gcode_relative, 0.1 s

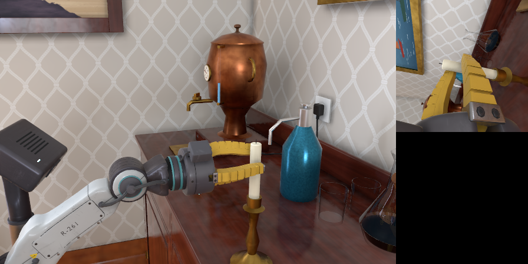R 398 -6 230, 100 -2 1, 0 -50 -87, 27. Camera 98 -587 486, 29 91 -29, 95 -30 -1

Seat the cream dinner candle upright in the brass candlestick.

G91 G1 X0.2 Y-0.2 Z-3.1 A0.0 B0.2 C-0.1 S3.0
